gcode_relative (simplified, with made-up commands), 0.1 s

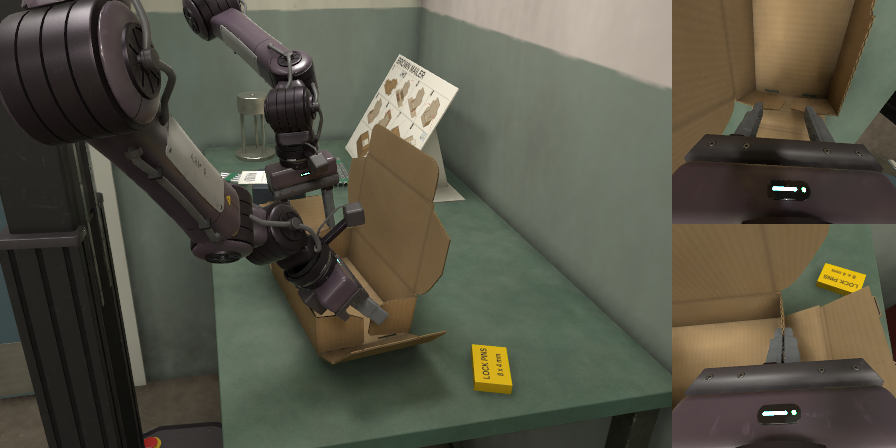R 353 -174 49, 68 16 -71, 22 -97 0, 2. L 281 59 78, 14 4 -99, -96 -22 -15, 59. Base. Camera 203 -883 532, 12 90 -43, 99 -13 1

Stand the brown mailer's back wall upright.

T1 G91 G1 X0.2 Y-0.3 Z4.8 A-0.2 B0.0 C0.2 S17.5
T2 G91 G1 X1.4 Y0.0 Z-1.2 A-0.8 B3.0 C-0.1 S60.2
